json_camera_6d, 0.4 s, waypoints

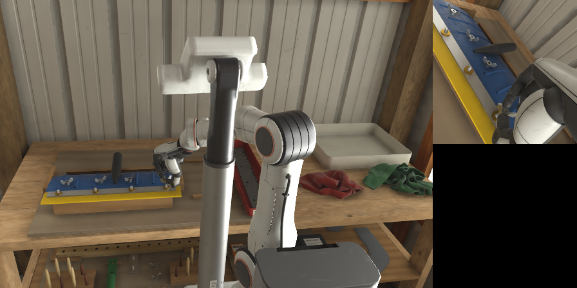R -176 134 1328, -8 86 51, -64 -44 64, 4, tips 24 46 154, 26 82 157, 9 62 95, -14 59 84, -30 58 77. Base. Camera 861, 6 -88 -47
{"arm": {"position": [-0.176, 0.134, 1.328], "rotation": [-0.768, 0.272, -0.580, -0.636, -0.436, 0.637], "gripper": 0.004, "thumb": [0.024, 0.046, 0.154], "index": [0.026, 0.082, 0.157], "middle": [0.009, 0.062, 0.095], "ring": [-0.014, 0.059, 0.084], "little": [-0.030, 0.058, 0.077]}, "base": [0.000, 0.000, 0.000]}

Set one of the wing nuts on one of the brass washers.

{"arm": {"position": [-0.177, 0.142, 1.332], "rotation": [-0.773, 0.272, -0.572, -0.630, -0.431, 0.646], "gripper": 0.001, "thumb": [0.024, 0.049, 0.153], "index": [0.026, 0.079, 0.156], "middle": [0.009, 0.063, 0.096], "ring": [-0.014, 0.059, 0.086], "little": [-0.030, 0.057, 0.078]}, "base": [0.000, 0.000, 0.000]}
